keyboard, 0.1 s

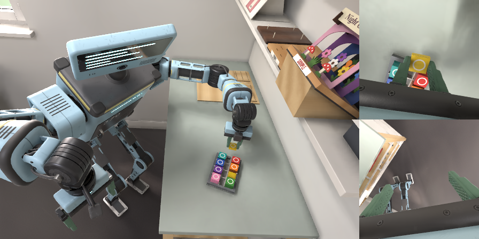R -197 585 259, 0 100 0, -63 0 -78, 110. L 286 784 651, 0 100 0, 98 0 -20, 33. Base. Camera 856, 4 70 72, 100 -5 0

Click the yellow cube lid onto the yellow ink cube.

L> a4 f1 s24 e2 x33
